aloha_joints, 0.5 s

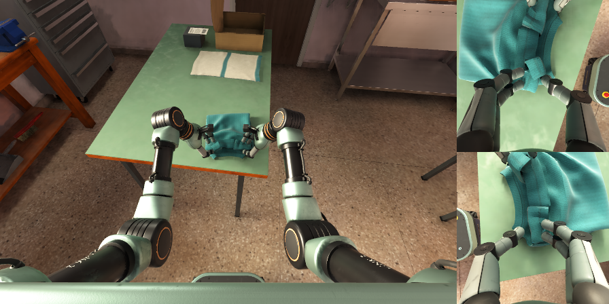R joints 23 -10 83 15 -88 9, 600 -68 45, 28 43 -86, 96 -14 25, 27, tips 0 -23 145, 12 22 147, -12 22 147. L joints 23 -10 83 16 -88 8, 600 70 46, 27 -43 -86, -96 -12 -25, 27, tips 0 23 146, 12 -22 147, -12 -22 147. Torso joints 698. Base. Head 0 54. Camera 127 0 669, 58 0 -81, 0 -100 0
[0.409, -0.172, 1.444, 0.277, -1.540, 0.138, 0.22, 0.000, 0.023, 0.146, 0.012, -0.022, 0.147, -0.012, -0.022, 0.147, 0.400, -0.177, 1.450, 0.270, -1.527, 0.155, 0.22, 0.000, -0.023, 0.145, 0.012, 0.022, 0.147, -0.012, 0.022, 0.147, 0.698, 0.000, 0.000, 0.000, 0.001, 0.949]

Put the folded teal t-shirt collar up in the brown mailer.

[0.434, -0.162, 1.421, 0.302, -1.647, 0.144, 0.21, 0.000, 0.023, 0.146, 0.012, -0.022, 0.146, -0.012, -0.022, 0.147, 0.421, -0.166, 1.434, 0.296, -1.631, 0.155, 0.22, 0.000, -0.023, 0.145, 0.012, 0.022, 0.147, -0.012, 0.022, 0.147, 0.698, 0.000, 0.000, 0.000, 0.001, 0.949]
